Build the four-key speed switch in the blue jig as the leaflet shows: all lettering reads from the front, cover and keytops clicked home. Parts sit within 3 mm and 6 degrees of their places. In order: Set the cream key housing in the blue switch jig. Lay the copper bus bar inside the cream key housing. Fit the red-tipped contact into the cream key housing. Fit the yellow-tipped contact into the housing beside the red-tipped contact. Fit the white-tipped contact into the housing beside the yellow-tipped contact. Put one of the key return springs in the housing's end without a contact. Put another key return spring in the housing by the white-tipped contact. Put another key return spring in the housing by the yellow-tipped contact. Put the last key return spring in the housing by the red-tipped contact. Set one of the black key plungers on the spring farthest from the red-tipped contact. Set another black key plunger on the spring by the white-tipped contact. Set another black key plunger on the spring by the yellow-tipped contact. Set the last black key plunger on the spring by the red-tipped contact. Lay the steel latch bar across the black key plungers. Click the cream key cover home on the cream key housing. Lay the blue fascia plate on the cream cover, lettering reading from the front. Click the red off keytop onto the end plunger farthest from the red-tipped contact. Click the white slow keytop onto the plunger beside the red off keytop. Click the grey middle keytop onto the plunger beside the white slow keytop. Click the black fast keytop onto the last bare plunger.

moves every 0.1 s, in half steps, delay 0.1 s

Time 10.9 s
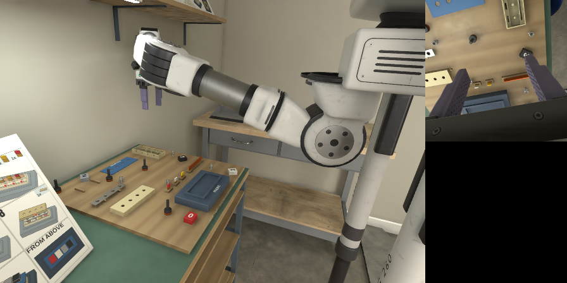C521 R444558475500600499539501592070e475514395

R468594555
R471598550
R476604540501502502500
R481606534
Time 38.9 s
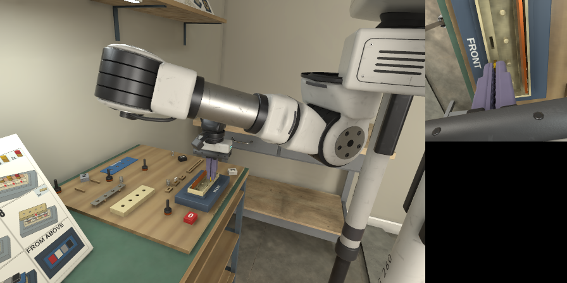C521 R502598423499600500405499531003e470514343

hold
hold
hold
hold
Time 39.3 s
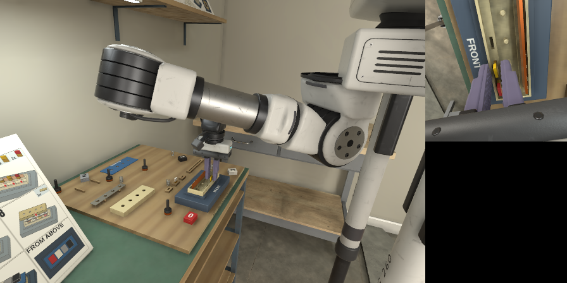C521 R502598423499600500405499531014e470514343

hold
hold
R497484500
R488470505
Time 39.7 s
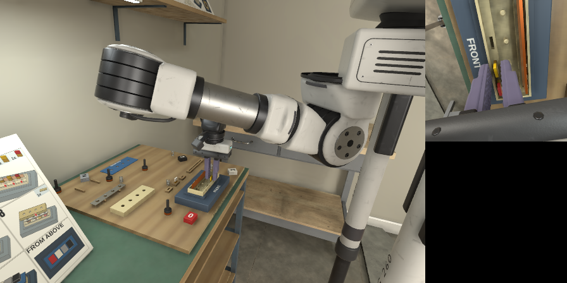C521 R502597423499600500405499531014e470514343

R457468514500502500500
R424482524500506500507
R399496531500508500500
R396506534500508500500
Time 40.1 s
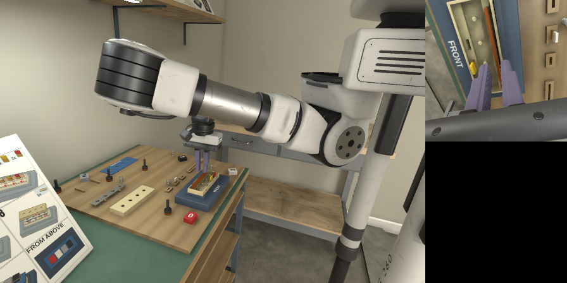C521 R489593427499600500406499535014e471513342

R406516531500508500500
R424524524501506502500
R455528514501504502500
R479526506
